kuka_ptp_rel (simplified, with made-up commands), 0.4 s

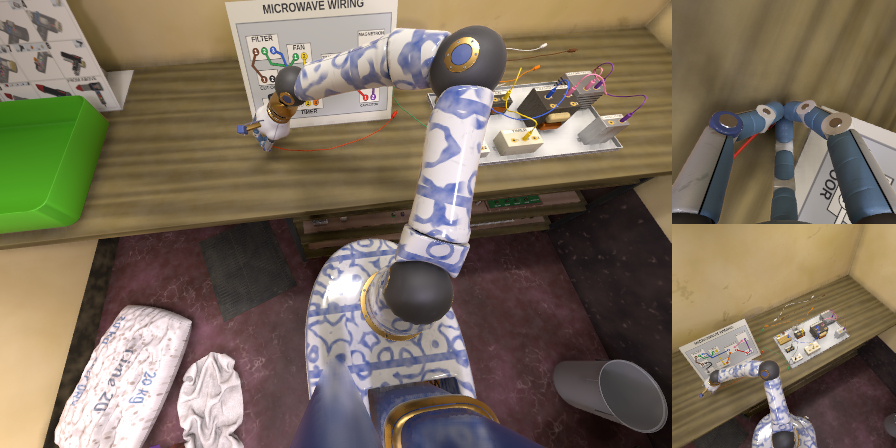R joints -156 -51 -113 105 -57 31 66, 549 289 872, 27 46 -85, 96 -7 26, 3, tips 0 -9 147, 7 4 147, -10 6 148. Torso joints 454. Base. Head -7 66. Camera -1 144 1455, 41 -5 -91, -12 -99 0

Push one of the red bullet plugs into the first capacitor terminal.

GRIP(0.0)
SET_thumb({thumb_x 0.0, thumb_y 7.1, thumb_z -2.7})
SET_index({index_x -5.2, index_y -2.7, index_z -4.5})
SET_middle({middle_x 7.6, middle_y -4.4, middle_z -4.5})
